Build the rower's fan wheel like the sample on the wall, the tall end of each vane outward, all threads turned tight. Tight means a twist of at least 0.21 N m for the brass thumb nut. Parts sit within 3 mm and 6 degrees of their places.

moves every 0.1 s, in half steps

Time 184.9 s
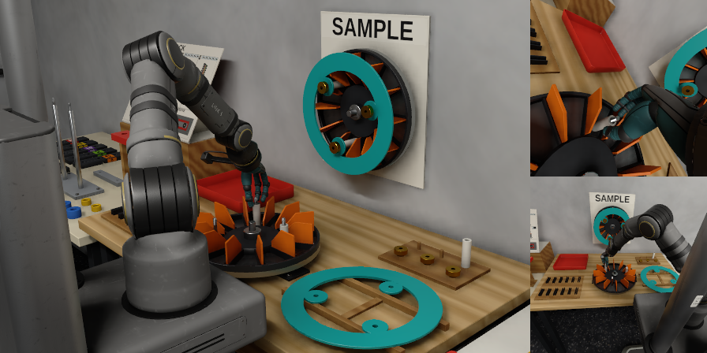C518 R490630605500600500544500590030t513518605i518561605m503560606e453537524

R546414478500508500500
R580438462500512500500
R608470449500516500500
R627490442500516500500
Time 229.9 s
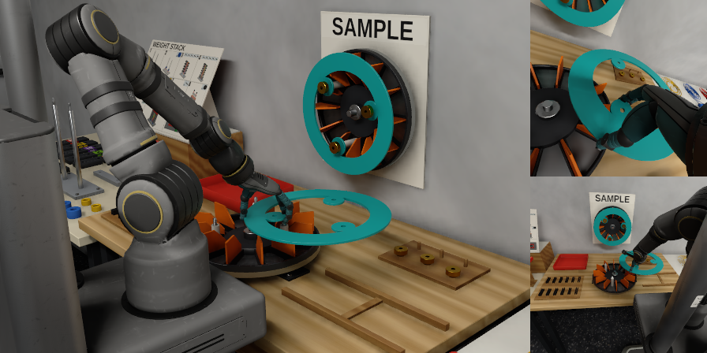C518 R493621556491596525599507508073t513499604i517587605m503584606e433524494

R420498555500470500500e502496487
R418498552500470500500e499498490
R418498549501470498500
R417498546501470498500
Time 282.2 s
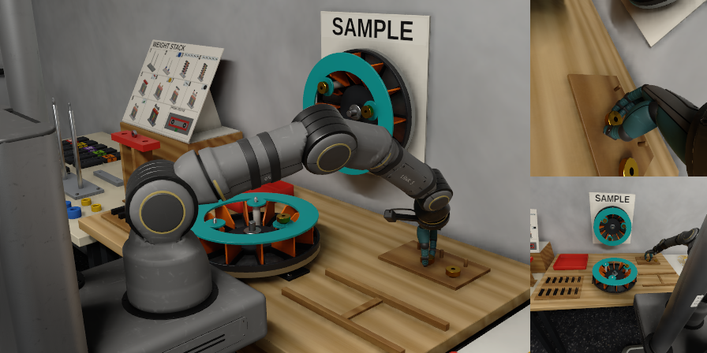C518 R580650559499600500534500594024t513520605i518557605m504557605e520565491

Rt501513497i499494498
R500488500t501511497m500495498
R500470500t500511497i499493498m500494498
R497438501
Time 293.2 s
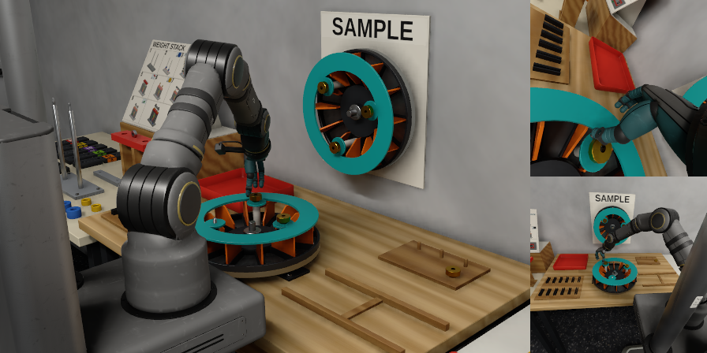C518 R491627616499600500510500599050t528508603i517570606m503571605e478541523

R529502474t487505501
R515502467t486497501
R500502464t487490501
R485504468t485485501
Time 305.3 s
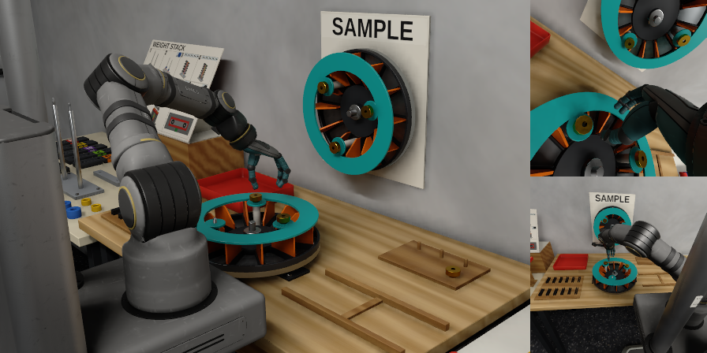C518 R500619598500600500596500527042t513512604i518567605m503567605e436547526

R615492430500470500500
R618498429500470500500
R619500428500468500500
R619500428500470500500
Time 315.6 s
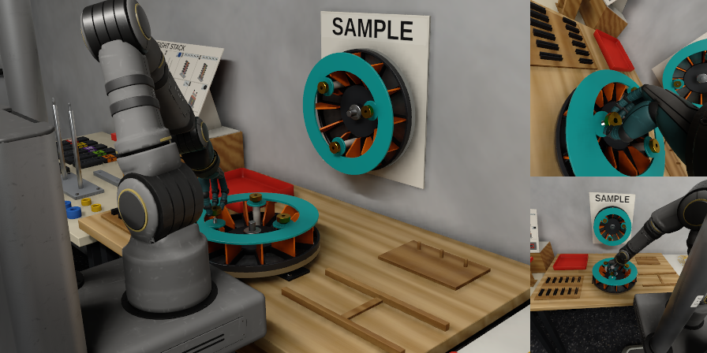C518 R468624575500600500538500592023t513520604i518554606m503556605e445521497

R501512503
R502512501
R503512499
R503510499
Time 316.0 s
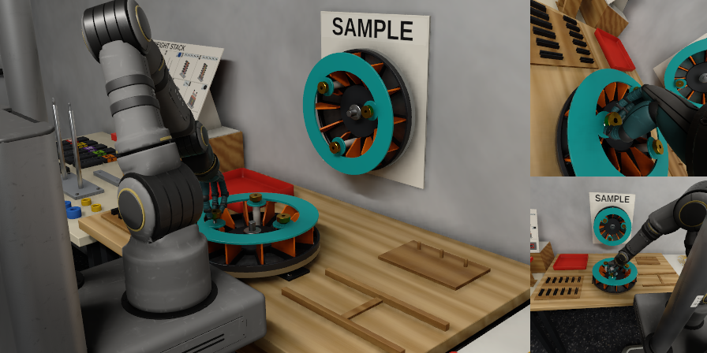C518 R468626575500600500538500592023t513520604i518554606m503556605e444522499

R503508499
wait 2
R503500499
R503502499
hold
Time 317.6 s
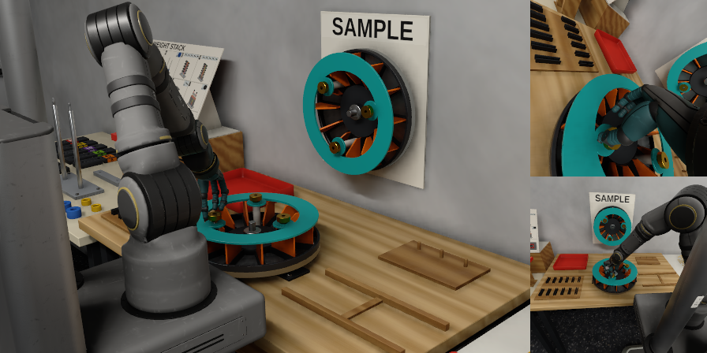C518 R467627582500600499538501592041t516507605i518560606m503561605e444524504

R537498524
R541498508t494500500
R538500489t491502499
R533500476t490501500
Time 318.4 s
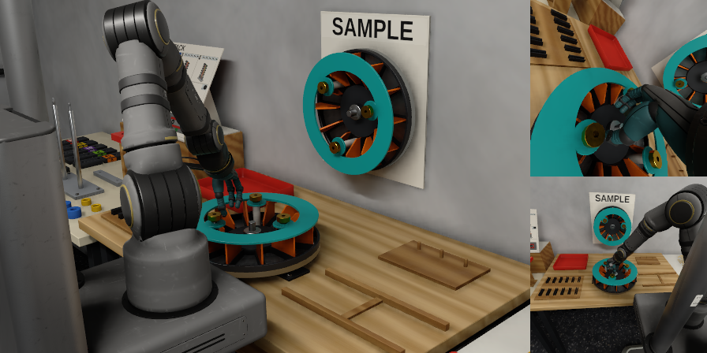C518 R475626581500600500539500592046t506512603i517571605m503570605e450523504

R474500485t499489500
R472500499t502493500
R475500510t506500501
R481500518t507502501
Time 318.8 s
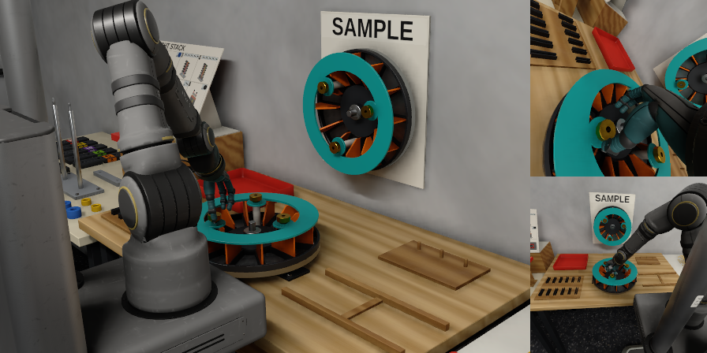C518 R470627579500600500538500592057t505500603i517571605m503570605e446523503

R491500525t508505501
R502500530t507507501
R514500530t506510501
R527500525t502511501
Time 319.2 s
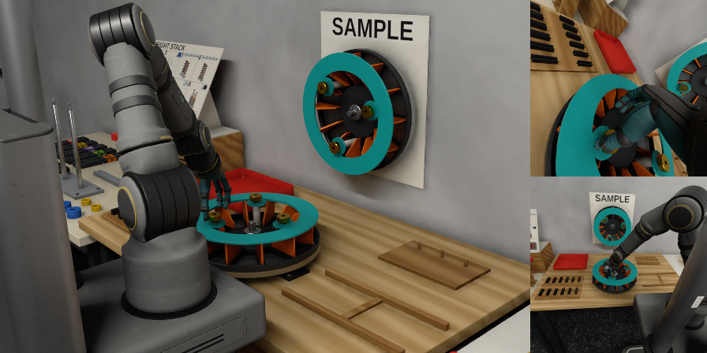C518 R468627583500600500538500592059t517499604i517571605m503570605e445525505

R533498512t498513500
R536498500t495512500
R534500484t493509500
R528500475t491503500
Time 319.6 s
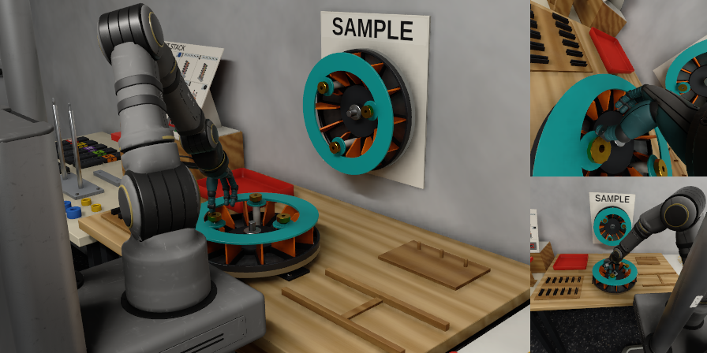C518 R472627585500600500539500592046t523512604i517571605m503570605e449525506

R514502468t489497500
R500502467t488493500
R488502468t489488500
R478502476t493484501
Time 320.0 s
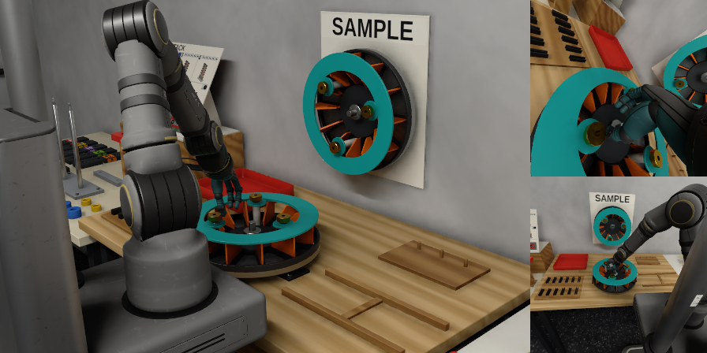C518 R474627581500600500538500592038t508519603i517571605m503570605e450523504

R472502489t499483501
R470502502t503486500
R476500515t506490500
R484500525t508496500
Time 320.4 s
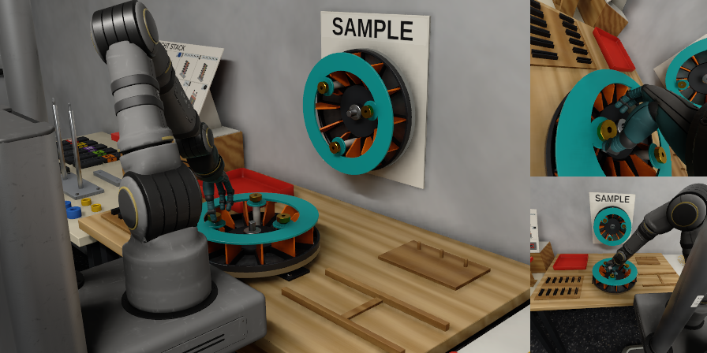C518 R470627580500600500538500592058t506500603i517571605m503570605e446523503

R496500528t508501501
R509500530t507504501
R521500526t505508501
R531498518t501510501
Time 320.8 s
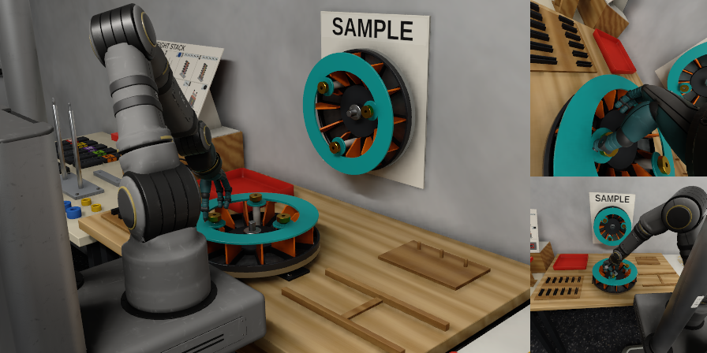C518 R469627584500600500538500592061t518496604i517571605m503570605e446525506

R536498504t497512500
R536500493t494512500
R530500479t492512500
R526500472t487510501
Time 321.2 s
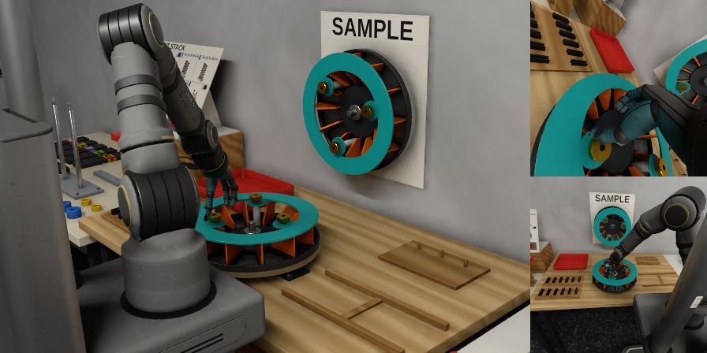C518 R472627585500600500539500592050t529508603i517571605m503570605e449525506

R514502464t484505501
R500502464t483495501
R484504470t483488501
R474502481t485482501
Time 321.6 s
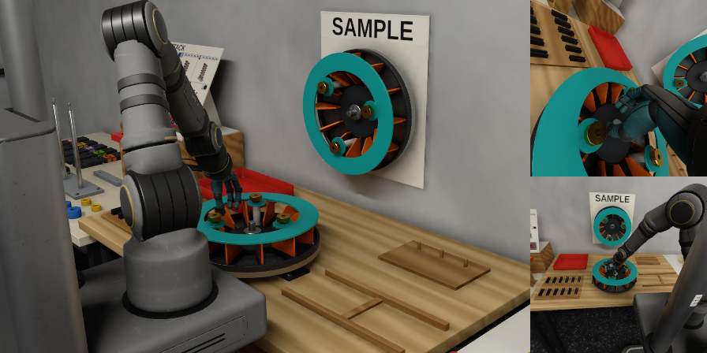C518 R474627581500600501539500592033t514525602i517571605m503570605e449523504

R468502494t492478501
R470502506t498480500
R476502518t506485500
R488502526t510492501
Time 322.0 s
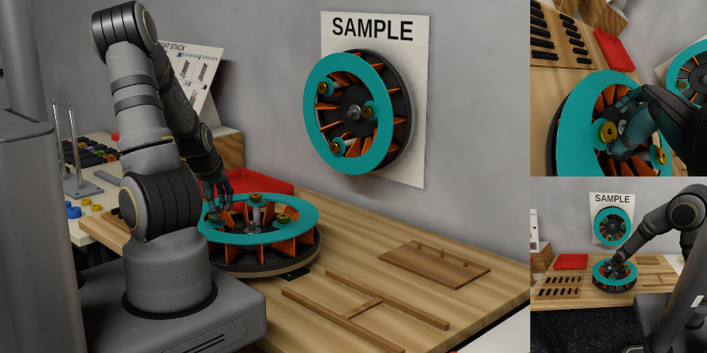C518 R469627580500600500538500592058t499500602i517571605m503570605e445524503

R503500528t510499501
R515500529t512503502
R525500524t510508501
R533500515t506513501
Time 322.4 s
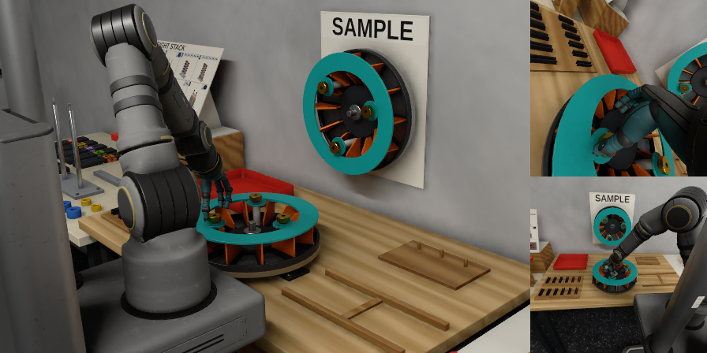C518 R469627584500600500538500592065t517493603i517571605m503570605e446525506

R536500500t499515501
R535500487t496513500
R528500475t491512500
R520500470t487512501
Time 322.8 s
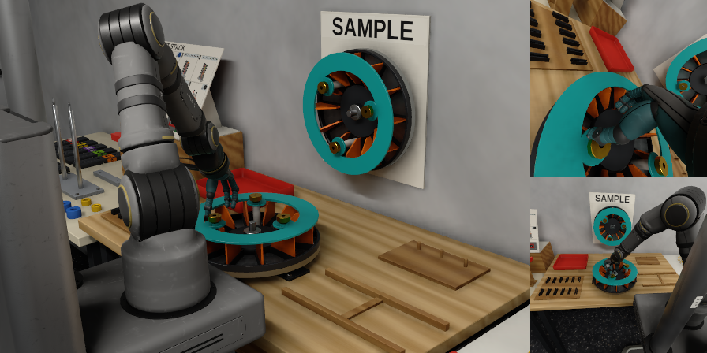C518 R473627584499600500539500592055t532502602i517571605m503570605e449524506

R509500468t482511501
R501500469t478509501
R492502476t475506501
R484502485t474505501
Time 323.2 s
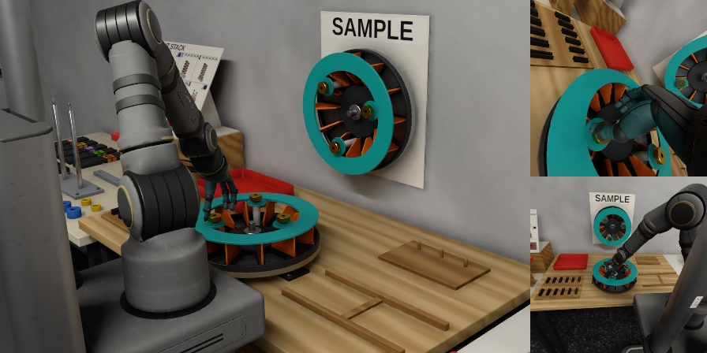C518 R471627580499600500539500592049t530509603i517571605m503570605e448523503

R481504497t474504500
R482502512t476506499
R489500528t478509498
R500500536t484510498
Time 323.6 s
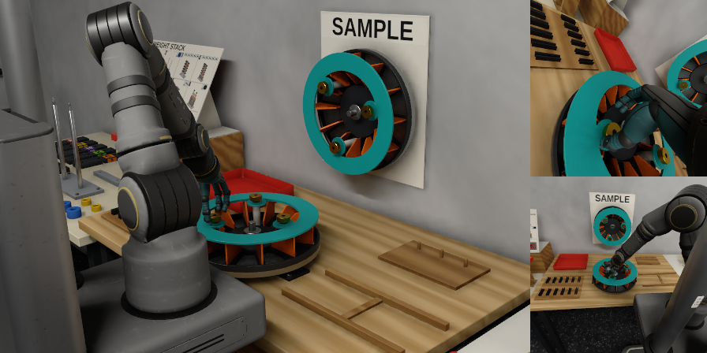C518 R467628580500600500539500592055t507503604i517571605m503570605e444524504

R516500537t489512498
R532498535t494517499
R545498527t497521499
R552498512t493524499
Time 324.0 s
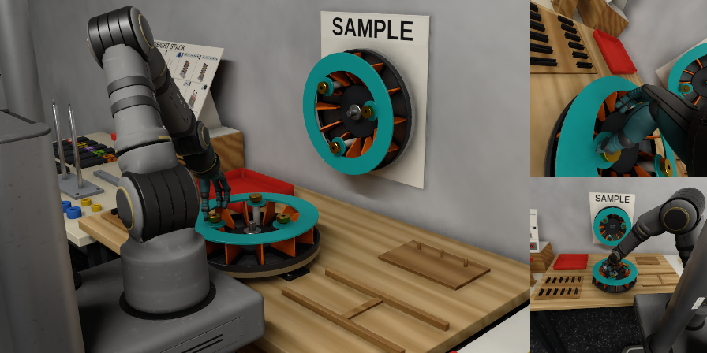C518 R468627586500600500539500592059t514499604i517571605m503570605e445526507

R552502486t488522498
R540502469t488511497
R519498464t504496501
R503498463t509490502
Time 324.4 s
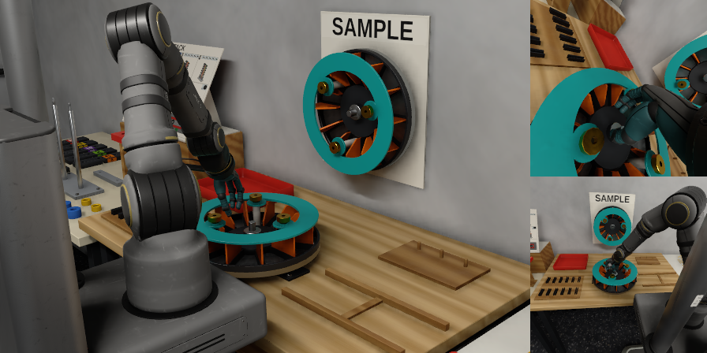C518 R476628583500600500539500592038t503520602i517571605m503570605e451524506

R489500466t509489502
R475500469
R465500470t504495500
R459498468t505496500
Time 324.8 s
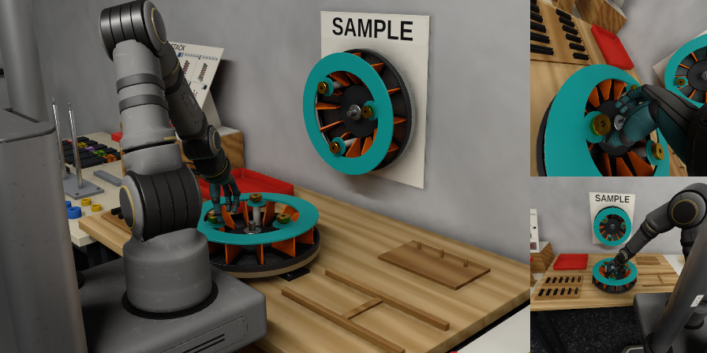C518 R473628578500600500538500592048t509510604i517571605m503570605e448523502

R469496475t505498500
Rt502500500
Rt500501500
Rt499501500
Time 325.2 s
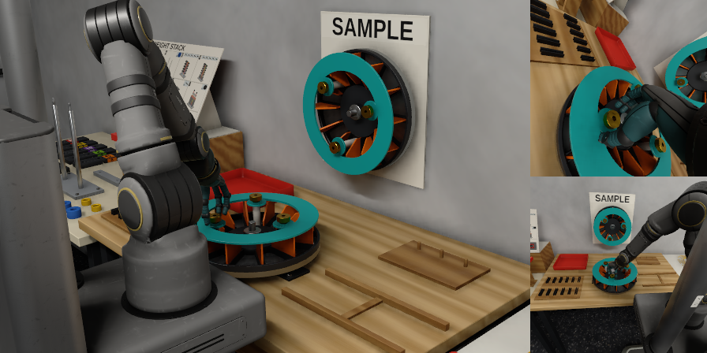C518 R468627574500600500538500592050t514507604i517571605m503570605e445522499

hold
hold
R507500514
R513500528
R509500537
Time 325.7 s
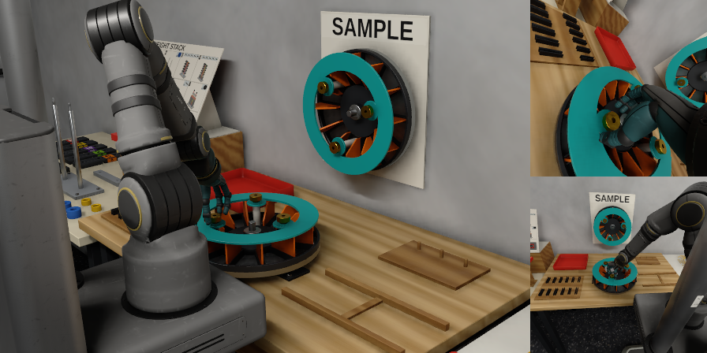C518 R469627576500600500538500592050t513508604i517571605m503570605e445523501

R499500535
R494500534
R497498534
R509500534t501509501
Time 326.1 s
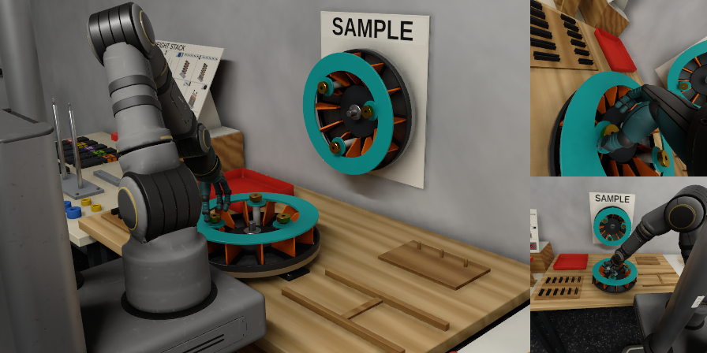C518 R468628581500600499538501592057t512501604i517571605m503570605e445524504

R520498528t499511500
R531498518t497513500
R536498507t494513500
R539500492t491510500
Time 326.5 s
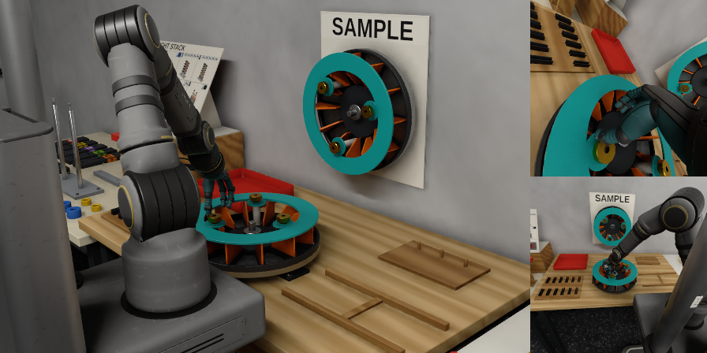C518 R471627585500600500539500592048t522510604i517571605m503570605e447525507

R536500481
R524500470t490500500
R510500466t493496500
R493500467t498494500
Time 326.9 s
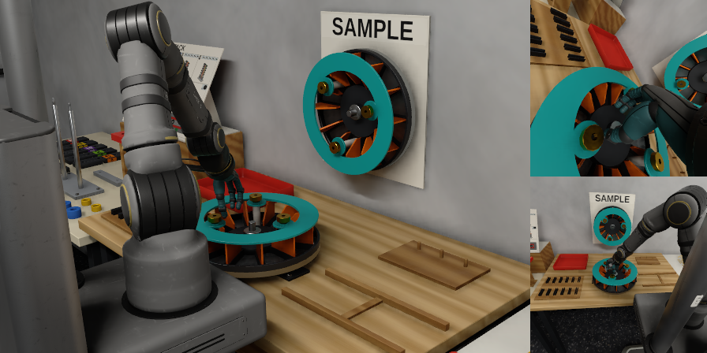C518 R475628582500600500538500592043t509515604i517571605m503570605e451524505

R481500471t503494500
R472500481t504495500
R464500493t505495500
R465498510t506496500
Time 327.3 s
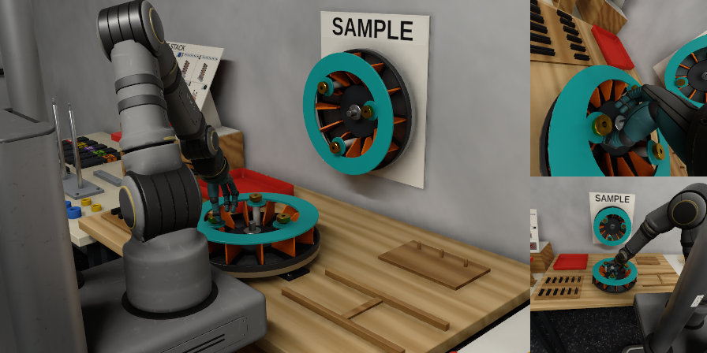C518 R472628578500600500538500592050t507508604i517571605m503570605e448523503

R470498524t508498501
R484498535t508502501
R498500539t505504501
R513500535t502506500
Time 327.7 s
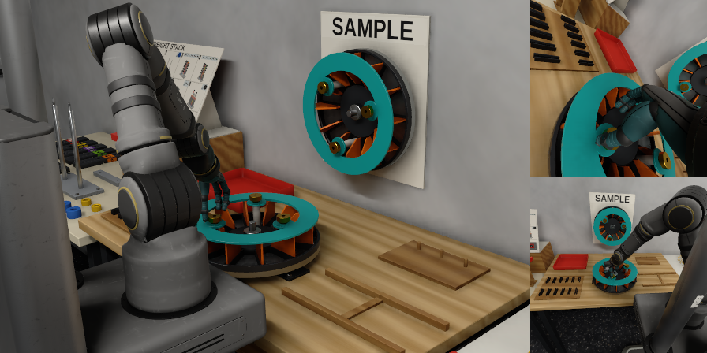C518 R468628582500600500538500592054t516504605i517571605m503570605e444525505

R527500528t500506500
R536500514t498505500
R539498502t496504500
R538498486t494502500
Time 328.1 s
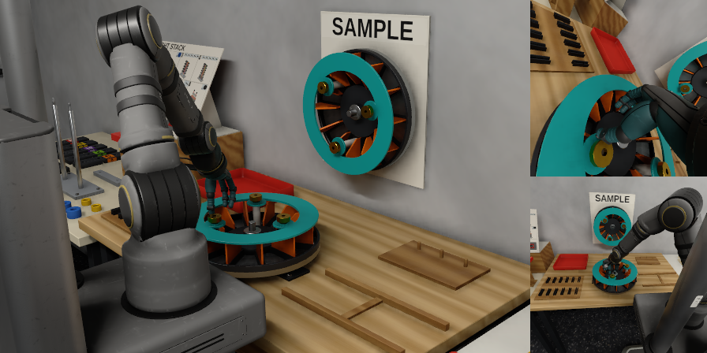C518 R472628586500600500538500592047t520511605i517571605m503570605e448526508

R532498473t492500500
R520500463t491497500
R503500459t493495500
R486500462t496494499
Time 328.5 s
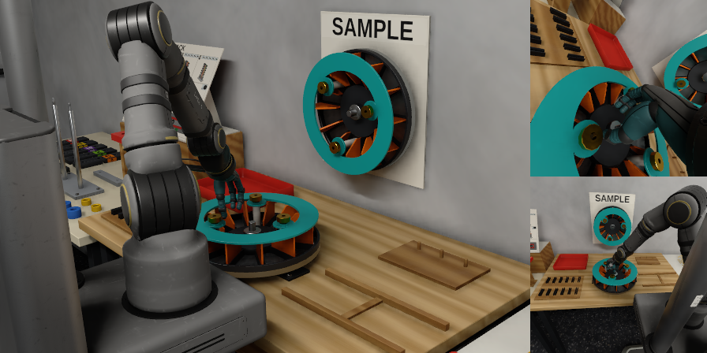C518 R476628581500600500538500592045t511513605i517571605m503570605e451524505

R472500470t499494499
R465500470t501495500
R460498469t502496500
R472498474t503498500
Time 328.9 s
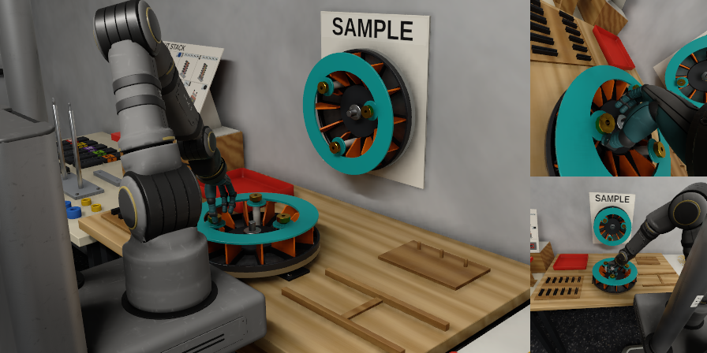C518 R470628576500600500538500592051t509506604i517571605m503570605e447522501

Rt503501500
hold
Rt502502501
hold
hold
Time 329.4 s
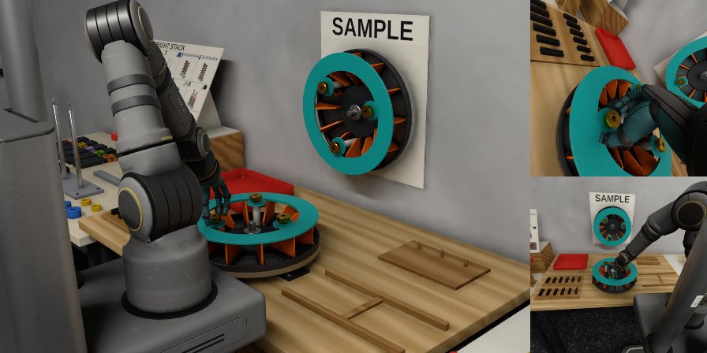C518 R468628574500600500538500592050t513508605i517571605m503570605e445522500

hold
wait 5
Re488504500
R500498500t500504500i500495500m500495500e486504500
R498498499e484504499
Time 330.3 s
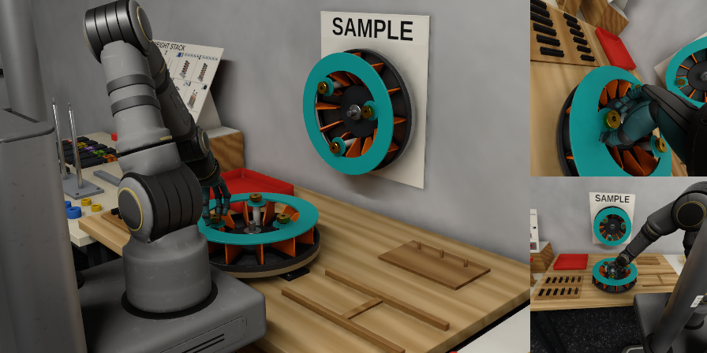C518 R468628575500600500538500592046t513509605i517568605m503568605e445522500

Ri500495500m500495500e487504498
R498500499t500504500i500495500m500495500
Rt500504500i500495500m500495500
Rt500504500i500495500m500495500
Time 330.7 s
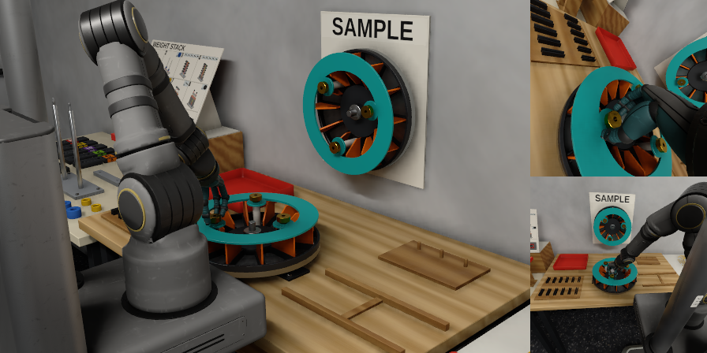C518 R468628574500600500538500592037t513513605i517563605m503563605e443523500

Rt500504500i500495500m500495500
Rt500505500i500495500m500495500
Rt500505500i500495500m500495500
Rt500506500i501500500m500499500
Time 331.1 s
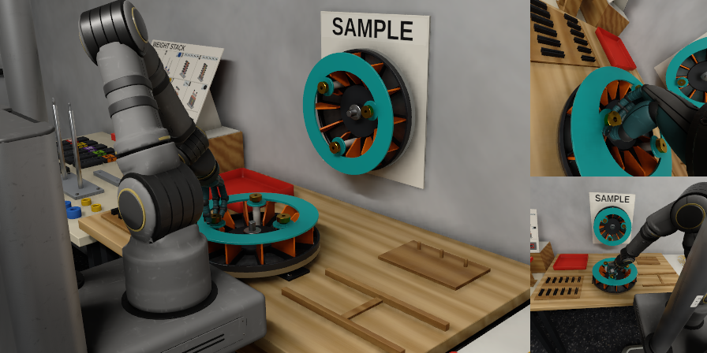C518 R468628575500600500538500592026t513519605i517558606m503558606e443523500

Rt500506500
Rt500504499i500496499m500497499
R501500498500510500500t501515495i499487496m501492497
R503500499500530500500t502526490i499480493m501488495
R503500499500548500500t503530487i499478492m501487495e440520501
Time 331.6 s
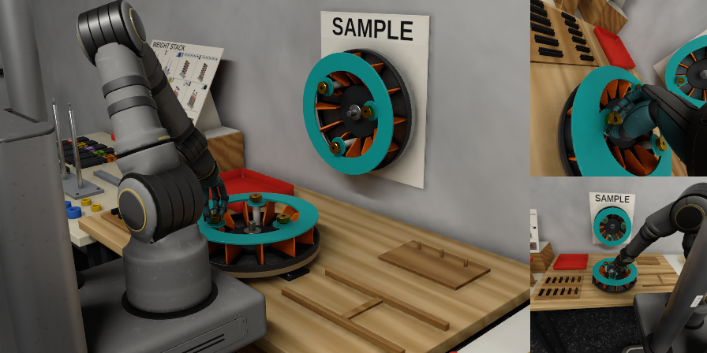C518 R468628575500600500542500591022t513522604i518556605m504557605e441523500

R504498498500560500500
R502498497500564500500t503527489i498481493m500488496
R502498497500566500500t502522492i498485495m500490496e451526506
R502500497500566500500t502524491i499482494m500488496e469522511
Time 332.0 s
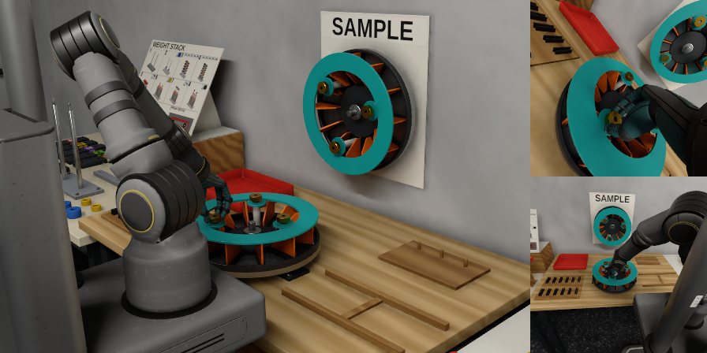C518 R468628575500600500571500571022t513523604i517557605m504557605e430528500

R503500495500566500500t503527489i500480493
R503498495500556500500t503529488i499479492m500487495e488516518
R503498495500538500500
hold
